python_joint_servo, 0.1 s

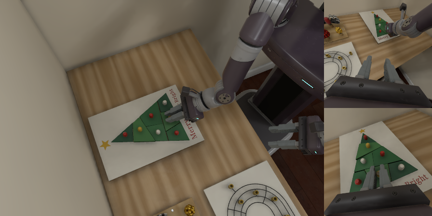R joints -20 17 86 52 72 -38 148, 533 -152 41, 68 -37 -63, -47 -88 1, 14. L joints 19 6 35 134 106 47 7, 364 129 171, 48 -58 -66, -76 -65 0, 37. Torso joints 706. Camera 771 122 892, -25 -34 -91, -80 60 0
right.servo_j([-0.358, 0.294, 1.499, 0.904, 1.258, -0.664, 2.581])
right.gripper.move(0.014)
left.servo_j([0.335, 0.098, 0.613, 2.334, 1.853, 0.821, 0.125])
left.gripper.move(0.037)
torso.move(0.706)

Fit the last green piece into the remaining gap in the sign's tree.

right.servo_j([-0.358, 0.292, 1.500, 0.906, 1.259, -0.664, 2.579])
right.gripper.move(0.037)
